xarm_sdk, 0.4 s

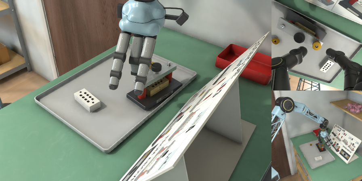R 795 -76 134, -1 0 -100, -1 -100 0, 47, tips 0 -36 176, 30 125 157, 0 34 178, -30 125 157. Camera 968 -665 538, -24 74 -63, 95 31 0
arm.set_servo_cartesian([794.7, -75.6, 134.1, 179.8, 0.4, -0.4])
arm.set_gripper_position(262)
arm.move_thumb(0.0, -36.1, 175.7)
arm.move_index(30.3, 124.9, 156.8)
arm.move_middle(0.0, 34.0, 178.1)
arm.move_ring(-30.3, 124.8, 156.7)

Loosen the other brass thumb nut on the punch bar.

arm.set_servo_cartesian([795.1, -76.1, 131.3, 179.5, 0.2, -0.7])
arm.set_gripper_position(263)
arm.move_thumb(0.0, -35.9, 175.6)
arm.move_index(30.3, 126.2, 156.2)
arm.move_middle(0.0, 33.7, 178.0)
arm.move_ring(-30.3, 124.9, 156.6)
